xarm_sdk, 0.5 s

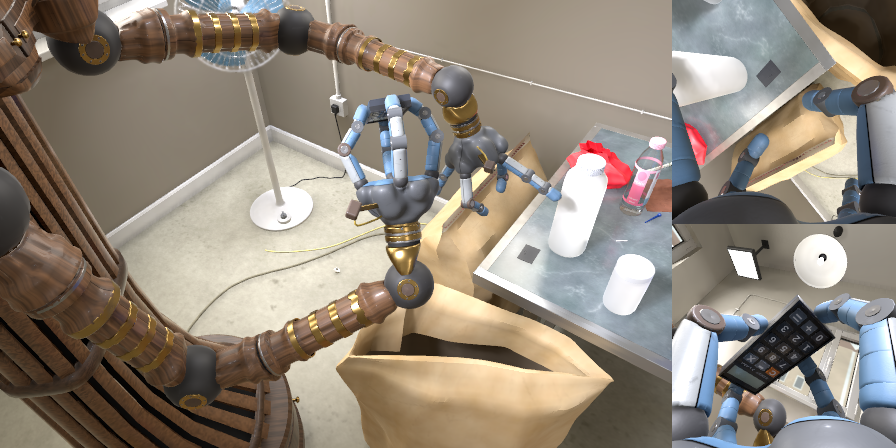R 622 -21 500, 0 62 79, 100 0 0, 55, tips 0 -39 177, 58 1 178, 0 36 179, -96 2 180. L 864 112 156, 32 -21 -93, -66 -75 -6, 64, tips 0 42 173, 146 0 158, 0 -42 174, -146 0 158. Camera 534 -713 933, -2 72 -69, 99 -7 -11
right.set_servo_cartesian([621.6, -20.6, 500.3, 0.1, -38.1, -90.2])
right.set_gripper_position(239)
right.move_thumb(0.0, -38.9, 177.4)
right.move_index(58.5, 0.9, 177.9)
right.move_middle(0.3, 35.6, 178.6)
right.move_ring(-96.0, 1.7, 179.8)
left.set_servo_cartesian([864.4, 112.2, 156.4, -176.2, -21.9, -43.1])
left.set_gripper_position(277)
left.move_thumb(0.0, 41.8, 173.2)
left.move_index(145.8, 0.0, 157.6)
left.move_middle(0.0, -41.6, 173.6)
left.move_ring(-145.8, -0.1, 157.6)

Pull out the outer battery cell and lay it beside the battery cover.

right.set_servo_cartesian([621.5, -20.8, 500.5, 0.2, -38.0, -90.2])
right.set_gripper_position(173)
right.move_thumb(-1.0, -11.9, 164.4)
right.move_index(13.4, 3.1, 159.9)
right.move_middle(2.4, -8.4, 151.0)
right.move_ring(-43.1, 4.1, 177.7)
left.set_servo_cartesian([865.5, 112.8, 157.3, -176.2, -21.9, -43.1])
left.set_gripper_position(378)
left.move_thumb(0.0, 60.8, 181.2)
left.move_index(145.4, 0.0, 157.7)
left.move_middle(0.0, -60.6, 180.6)
left.move_ring(-145.3, -0.1, 157.8)
